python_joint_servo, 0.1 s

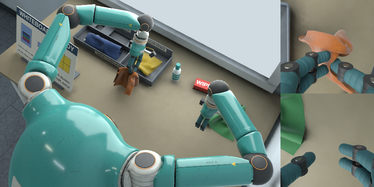R joints 97 81 -72 114 95 -84 -125, 464 -269 130, -1 -1 -100, -100 0 1, 34, tips 0 -26 146, 12 25 147, -12 25 147. L joints 113 52 -86 85 -64 93 -117, 481 125 145, -36 -1 -93, -93 -13 36, 0, tips 0 12 145, 12 -3 146, -12 -4 146. Torso joints 408. Base. Camera -176 -375 1264, 44 30 -85, 60 -80 3
right.servo_j([1.695, 1.418, -1.254, 1.982, 1.656, -1.471, -2.183])
right.gripper.move(0.034)
right.move_thumb(0.000, -0.026, 0.146)
right.move_index(0.012, 0.025, 0.147)
right.move_middle(-0.012, 0.025, 0.147)
left.servo_j([1.973, 0.913, -1.496, 1.480, -1.110, 1.624, -2.046])
left.gripper.move(0.000)
left.move_thumb(0.000, 0.012, 0.145)
left.move_index(0.012, -0.003, 0.146)
left.move_middle(-0.012, -0.004, 0.146)
torso.move(0.408)
base.move(0.000, 0.000, 0.000)

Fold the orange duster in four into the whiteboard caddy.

right.servo_j([1.695, 1.417, -1.255, 1.981, 1.656, -1.470, -2.184])
right.move_index(0.012, 0.025, 0.146)
left.servo_j([1.960, 0.873, -1.498, 1.364, -1.099, 1.680, -2.199])
left.move_thumb(0.000, -0.013, 0.131)
left.move_index(0.012, 0.016, 0.136)
left.move_middle(-0.012, 0.015, 0.136)
